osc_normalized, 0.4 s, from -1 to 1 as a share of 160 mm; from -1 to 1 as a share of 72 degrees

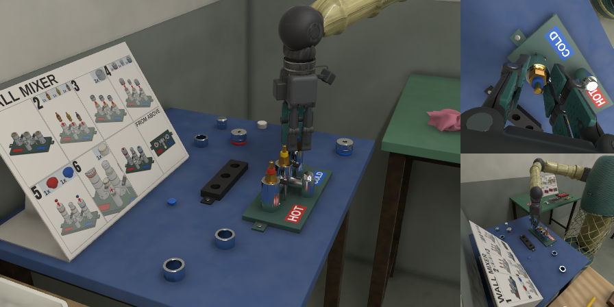R 776 23 945, 0 0 -100, -70 71 0, 31. Camera 335 876 1390, 52 -73 -45, -82 -58 -1

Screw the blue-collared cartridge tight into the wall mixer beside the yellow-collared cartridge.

[-0.002, 0.000, 0.004, 0.001, 0.001, -0.003, 1.00]
